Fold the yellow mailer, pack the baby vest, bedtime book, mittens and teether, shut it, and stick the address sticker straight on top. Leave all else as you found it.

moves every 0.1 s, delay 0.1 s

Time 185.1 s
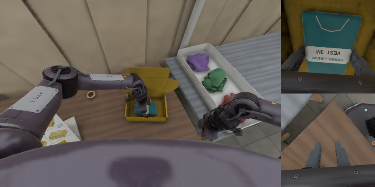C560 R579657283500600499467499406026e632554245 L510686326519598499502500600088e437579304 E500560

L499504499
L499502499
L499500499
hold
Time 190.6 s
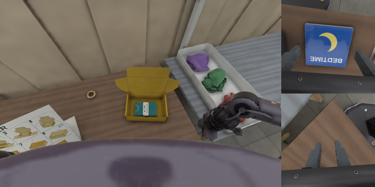C560 R579657284500600499467500406026e633554246 L428685234500600500406500465110e372561240 E500560

L500511498
L500507500
hold
hold
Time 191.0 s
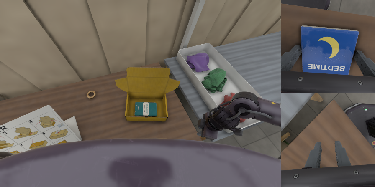C560 R579658284500600500467500406026e633554246 L428689234500600500406500465110e373564241 E500560

L500501499500501500500
hold
hold
L500500499500500500482
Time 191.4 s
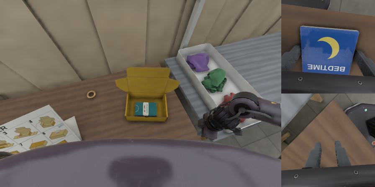C560 R579658284500600499467499406026e633554246 L428689234500600500406500465110e373564241 E500560

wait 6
L500501499500500500492
hold
hold
L499488501
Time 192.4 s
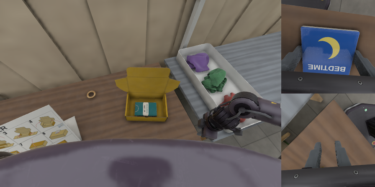C560 R579658284500600500467500406026e633554246 L428689234500600500406500465100e373564241 E500560

L497474506
L493463518
L491457530
L493457537500504500500
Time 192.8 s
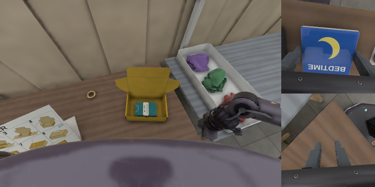C560 R579657284500600500467500406026e633554246 L426677240500600500406500465100e371548234 E500560

L499461539500510500500
L514473537500518500500
L529486536500525501500
L537494535500528501500
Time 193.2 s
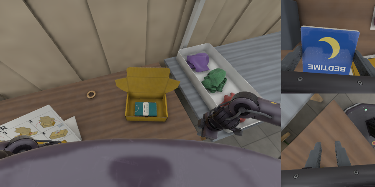C560 R579658284500600500467500406026e633554246 L429662257501600500401501485100e371550237 E500560

L539498533500529500500
L540500531500529500500e520544563
L541500531500529500500e528539563
L540499531500529501500e532530560
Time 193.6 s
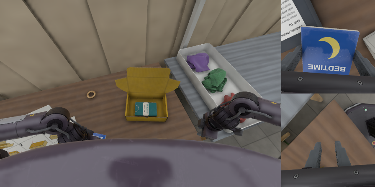C560 R579657283500600499467499406026e633554246 L447662271500600500405500530100e379569262 E500560

L541499530500529500500e538517559
L540499530500529500500e541501559
L539499531500529500500e544489556
L539499531501529500500e545481550
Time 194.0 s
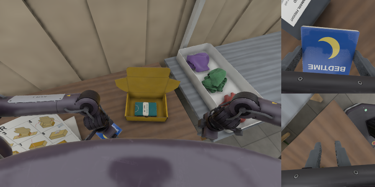C560 R579657283500600499467499406026e633554245 L464661286500600499427500569100e396571288 E500560

L540500531501528500500e545483541
L540499531500528499500e545485532
L539499530500529499500e543488525
L540499532500528499500e543491520
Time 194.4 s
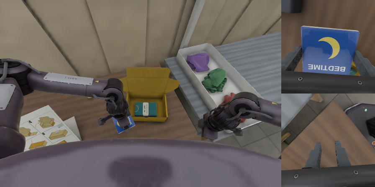C560 R579657283500600499467499406026e633554245 L482662300500600500464500593100e416565304 E500560

L541499533500526500500
L543499535501520500500
L543499534501512499500
L536499528501506499500
